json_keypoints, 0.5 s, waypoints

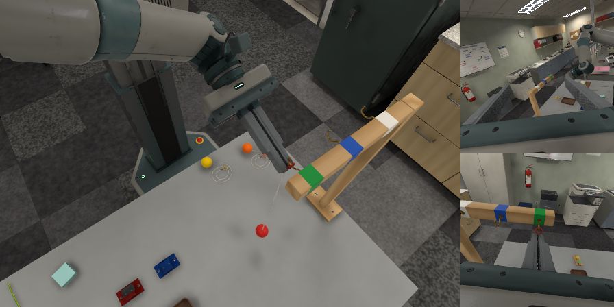R 647 -24 1301, 91 -2 -42, -5 -100 -5, 3. L 422 439 1535, 61 -79 -7, -79 -60 -13, 128. Camera 763 -239 1729, -39 31 -87, 62 78 0
{"right": {"points": [537.7, -21.5, 1351.0, 647.1, -12.8, 1301.2, 646.0, -35.6, 1300.0]}, "left": {"points": [348.5, 533.6, 1542.9, 364.1, 394.6, 1525.1, 480.5, 484.0, 1544.1]}}

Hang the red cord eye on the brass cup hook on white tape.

{"right": {"points": [558.1, -31.9, 1404.0, 635.6, -13.2, 1313.6, 634.7, -33.5, 1311.0]}, "left": {"points": [349.0, 533.9, 1542.8, 364.6, 395.0, 1524.8, 481.0, 484.4, 1544.0]}}
